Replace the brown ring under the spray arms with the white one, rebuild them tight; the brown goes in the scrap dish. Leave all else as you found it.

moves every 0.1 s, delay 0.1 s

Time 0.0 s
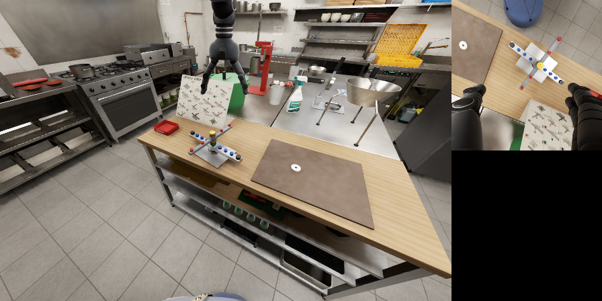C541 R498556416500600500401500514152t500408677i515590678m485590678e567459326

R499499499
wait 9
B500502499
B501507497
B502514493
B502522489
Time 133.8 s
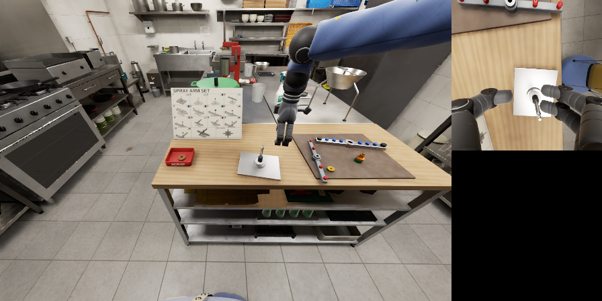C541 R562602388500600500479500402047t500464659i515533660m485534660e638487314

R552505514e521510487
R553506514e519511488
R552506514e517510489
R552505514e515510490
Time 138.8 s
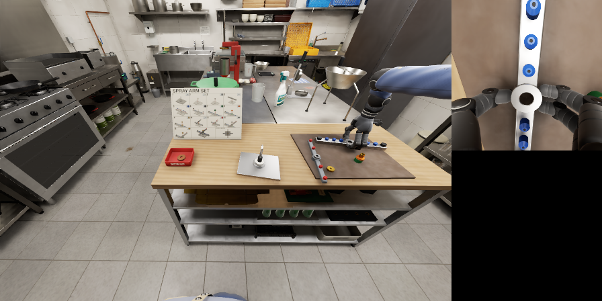C541 R676636418500600500479500402043t500465661i515530660m485529659e658521312

hold
hold
R499489499
R499479499
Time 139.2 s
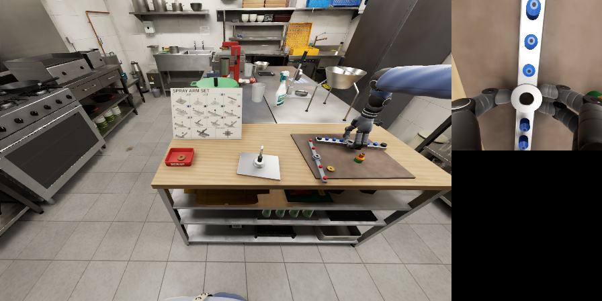C541 R676636418500600500479500402043t500465661i515530660m485530659e658521312

R498466499
R497458498
R493456498
R486461495
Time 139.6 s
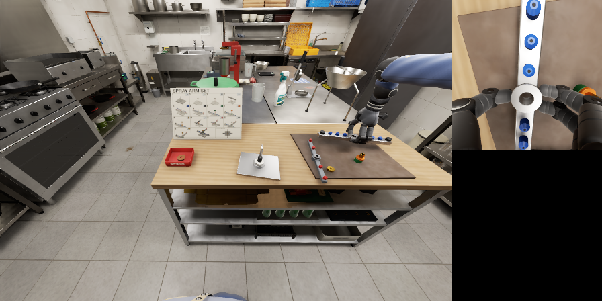C541 R676626418500600500479500402043t500465661i515530660m485530659e658515310

R474470492
R463479489e499488494
R454486486e501490493
R449488485e502494494
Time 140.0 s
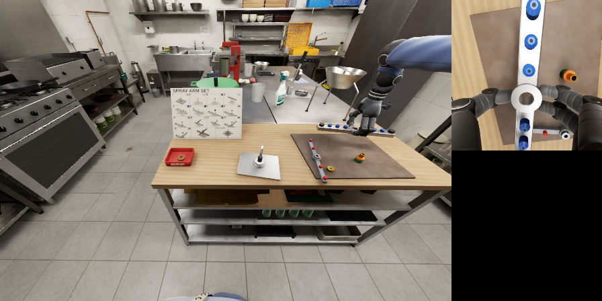C541 R666611415501600501479501402043t500465661i515530660m485529659e658508306

R447489484e501495496
R447490484e499495498
R447490484e498495500
R447490485e496493501
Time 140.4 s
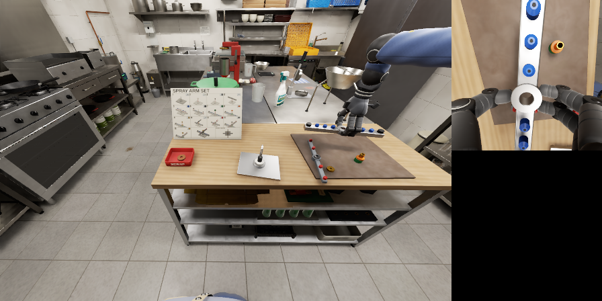C541 R644608410501600501479501402043t500465661i515530660m485529659e659504302

R447489485e489483502
R447490484e488483503
R447489484e490489505
R447490485e491494507
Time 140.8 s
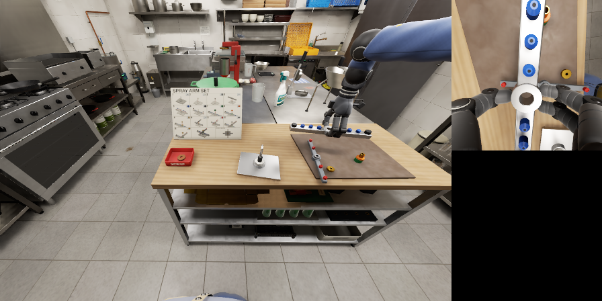C541 R622604404501600501479501402043t500465661i515530660m485529659e656497301

R447490485e489494509
R447490485e489494509
R447491485e488495511
R447494484e485494513
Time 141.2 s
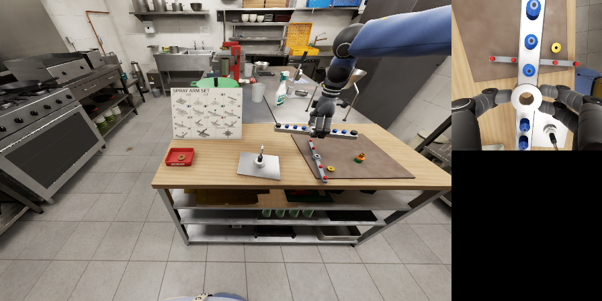C541 R600601398501600501479501402043t500465661i515530660m485529659e652493304

R447497484t500512496i500489496e478483511
R446498485e476482512
R446498485e479491515
R447498484e480497517
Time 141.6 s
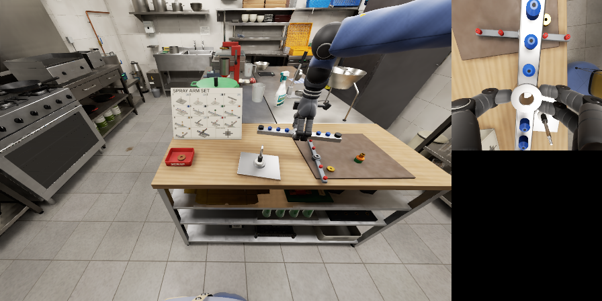C541 R580600392501600501479501402043t500465661i515530660m485529659e643486309

R447499485e479498517
R448499485e478499518
R452499486e479499517
R457499487e480499516
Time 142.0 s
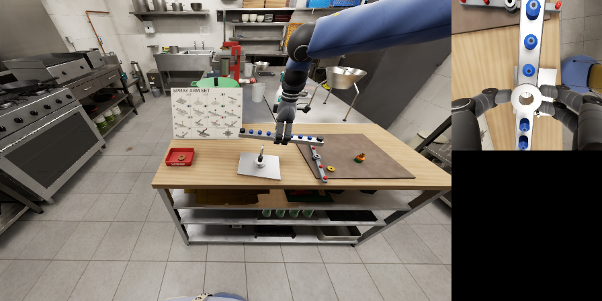C541 R555600386501600501479501402043t500464661i515530660m485529659e634484316

R468498491
R479498494
R490498496
hold
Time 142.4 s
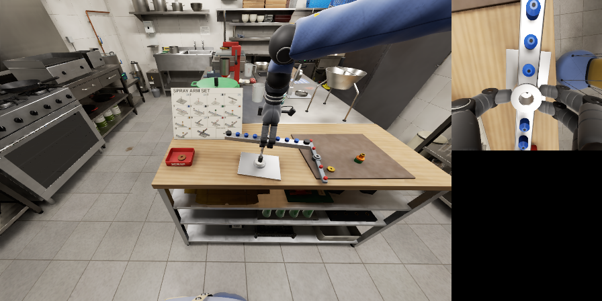C541 R541601382500600501479501402043t500464661i515530660m485529659e627483321

hold
hold
hold
hold
R499499499
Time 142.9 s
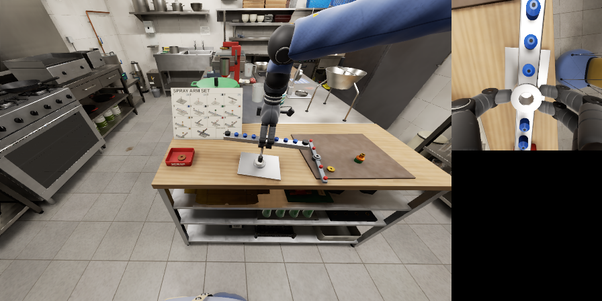C541 R541601382500600500479500402043t500464661i515530660m485529659e627483321

hold
R499499499
hold
hold
hold
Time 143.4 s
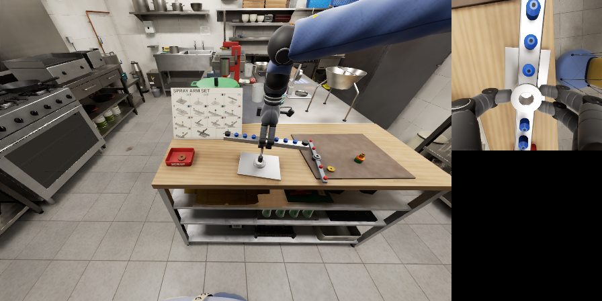C541 R541601382500600500479500402043t500464661i515530660m485529659e627484321

R497504500
R497512500
R497521499
R499526499e499515510
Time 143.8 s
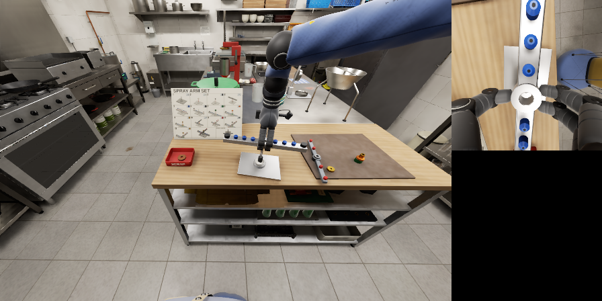C541 R540605382500600500479500402043t500464661i515530660m485529659e626485323

R499528499
R499528499t500512496i500489495
R499522499
R499517499
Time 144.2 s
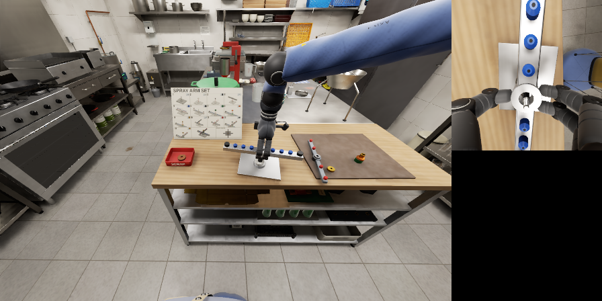C541 R540618382500600500479500402043t500464661i515529660m485529659e626492327

R499510499
R499506499
R499502499
hold
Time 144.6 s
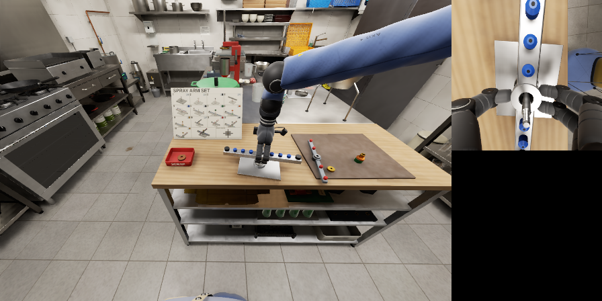C541 R540623382500600500479500402043t500464662i515529659m485529659e626496329

hold
hold
R499505499
R499511499e498507505
R499513499e497508506
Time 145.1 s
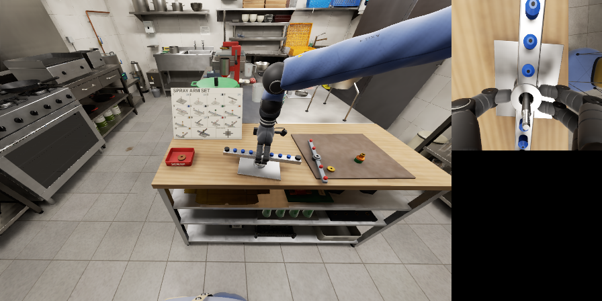C541 R540624382500600500479500402043t500464662i515529659m485529659e627497330

R498509499e498508505
R498504499e500506503
hold
R499499499
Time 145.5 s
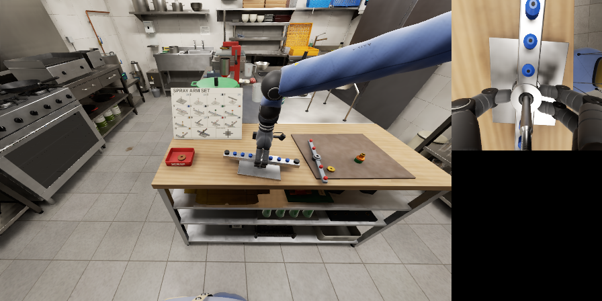C541 R540629382500600500479500402043t500464661i515529659m485529659e626499332

hold
R499500499t500509497i500492497m500493498
Rt500503499i500497499m500498499
Rt500499501i500501500m500501500
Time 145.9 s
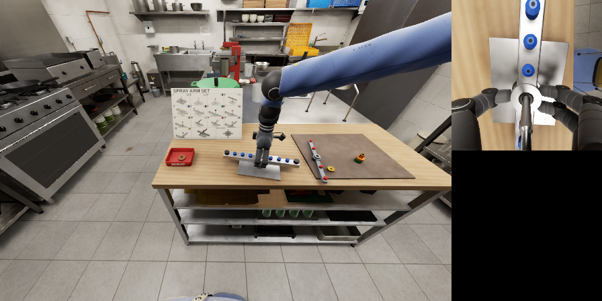C541 R540629382500600500479500402043t500464661i515529659m485529659e626499332

Rt500498503i500502500m500502500
R499498499t500497506i500503500m500503500
R499491499m500503500
R499481499i500502500
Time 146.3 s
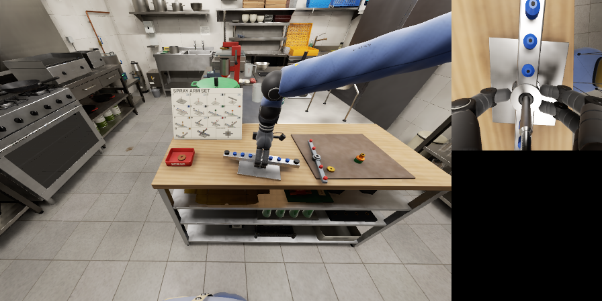C541 R540629382500600500479500402049t500460666i515532659m485532659e626499332

R499468499t500501497i500504504m500504504
R499458499t500502495e499478487
R499453499i500503503e498474485
R499454499m500501501e499477485
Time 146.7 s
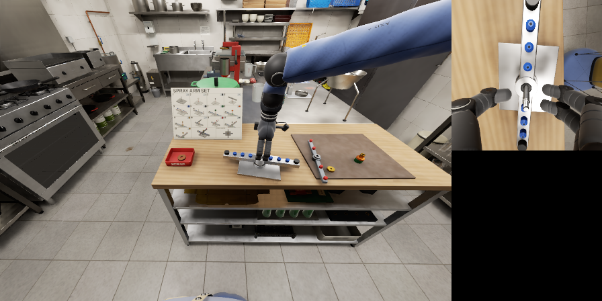C541 R540615382500600501479501402052t500462663i515536663m485536663e626492327

R504462500m500501501
R512473500
R524487501
R534498501
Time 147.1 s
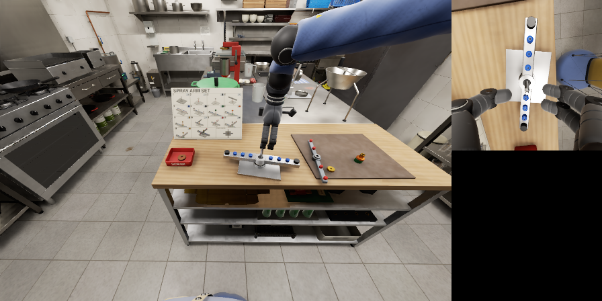C541 R544600382500600501479501402053t500462662i515537663m485537664e628484320

R545504501e527506482
R550505501
R553505501500500499500
R553507502e529512479
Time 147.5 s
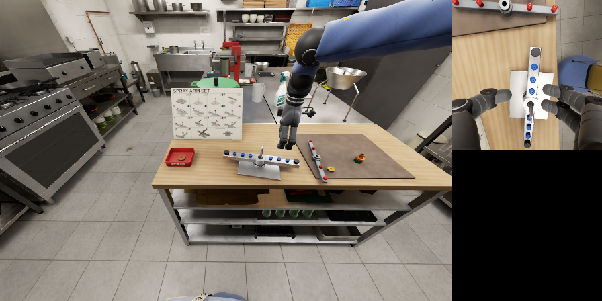C541 R564603383499600500479500402053t500462662i515537663m485537664e640486312

R553506502e527511478
R554506502e526511478
R553505502e525511479
R553506502e523512480
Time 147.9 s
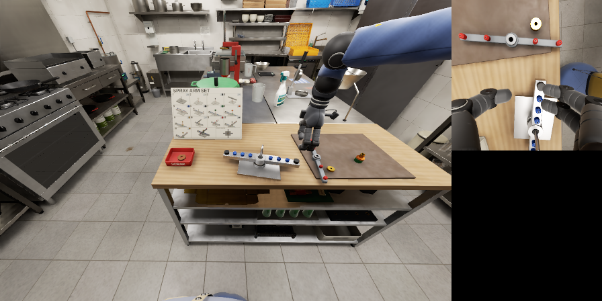C541 R585605384500600500479500402053t500462662i515537663m485537664e652490302

R554506502e522513480
R553506501e520512481
R553506502e518512483
R553506502e517512484
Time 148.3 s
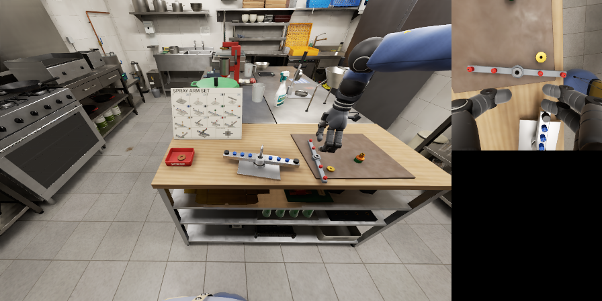C541 R611609384499600500479500402053t500462662i515537663m485537664e661495293

R554506502e515512485
R554505502e513511486
R553505502e512511488
R553505502e510510490
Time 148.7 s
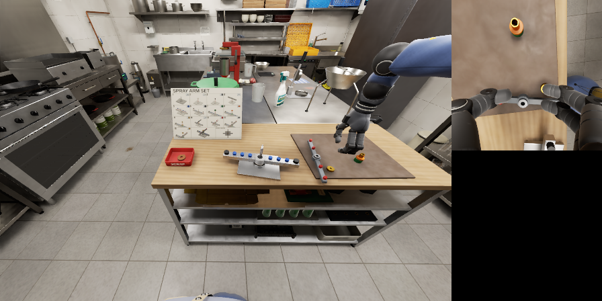C541 R635612385499600500479500402053t500462662i515537663m485537664e668500285

R553506502e509510492
R552506502e507510494
R546504502e505509497
R537503501e504508499
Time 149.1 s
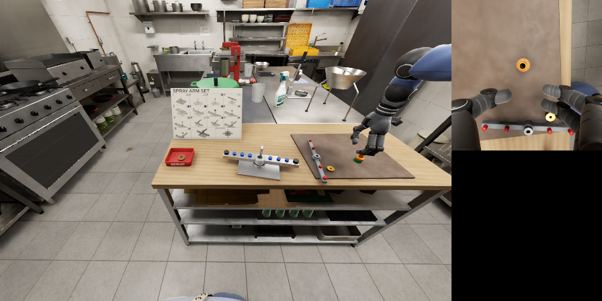C541 R658616386499600500479500402053t500462662i515537663m485537664e672504281

R523504501e502506502
R512506500
R504504500
R500500499
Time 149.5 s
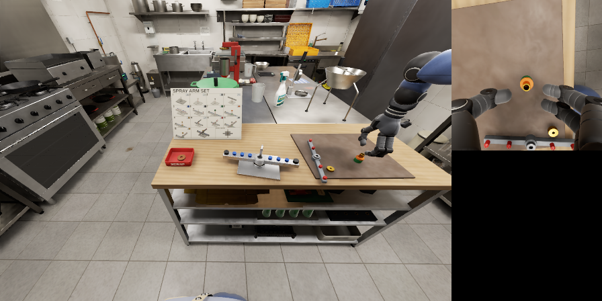C541 R668618386500600500479500402053t500462662i515537663m485537664e673506280

hold
hold
hold
hold
R499505500t500505496i500495497m500495496
